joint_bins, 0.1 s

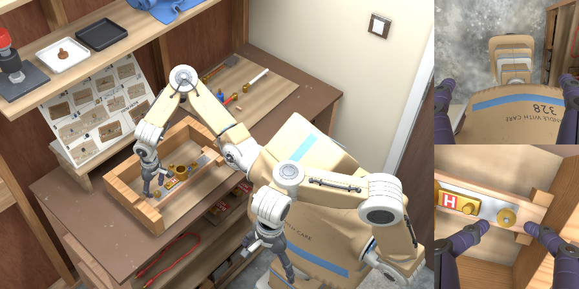R joints 14 121 -28 123 -62 18 100, 213 -535 99, 0 -1 -100, 96 27 0, 42, tips 0 -29 146, 0 29 147. L joints 170 -11 -124 76 -66 86 -100, 280 44 395, 0 0 -100, 0 -100 0, 126, tips 0 75 146, 0 -74 147. Torso joints 488. Base. Camera 739 390 1446, -46 -50 -74, -71 71 -4

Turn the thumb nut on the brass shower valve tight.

127 125 126 127 129 124 129 85 128 128 128 128 128 128 128 128 128 128 128 128 128 255 128 128 128 128 128 128 128 128 128 128
